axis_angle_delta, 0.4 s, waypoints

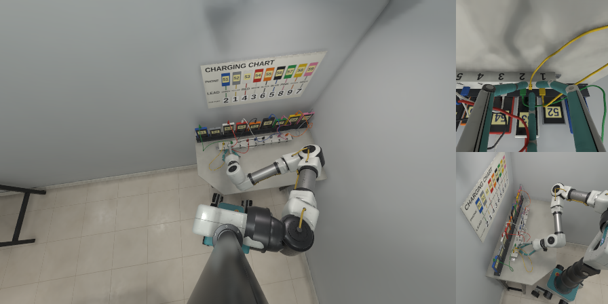R 447 85 53, 70 26 -67, 1 93 37, 21, tips 0 -17 199, 15 8 199, -14 8 200. Base. Camera 37 6 1078, 35 7 -93, 20 -98 0

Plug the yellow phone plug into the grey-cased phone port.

position: -0.2 -0.2 -0.6; rotation: 0.32 -0.87 -0.38 4.3; gripper: 0.0; thumb: 0.0 1.3 -0.4; index: -1.7 -1.0 -0.7; middle: 1.7 -1.0 -0.7
base: 0.0 0.0 0.0
